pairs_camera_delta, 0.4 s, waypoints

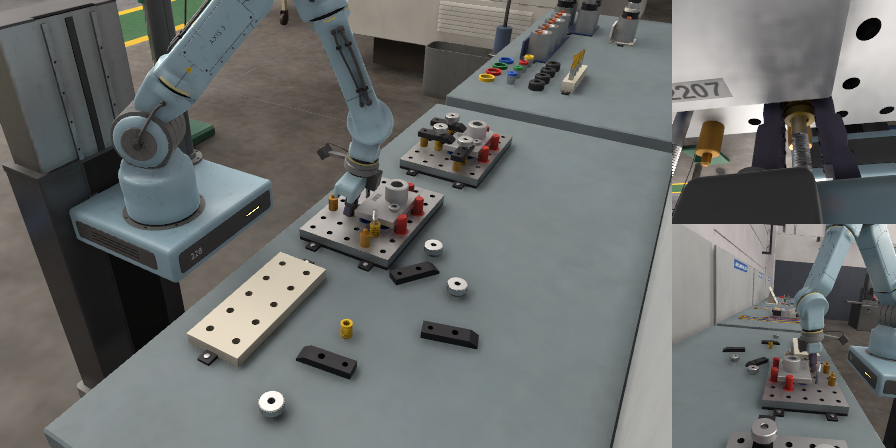R 35 -41 1176, -16 78 61, -42 50 -76, 19. Base. Camera 667, 0 -83 -56

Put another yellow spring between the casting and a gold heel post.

position x=+0 y=+1 z=+0 rotation rx=+0.0 ry=+0.0 rz=-0.1 grip=+14 | base forward=+0 left=-1 turn_left=+0.0
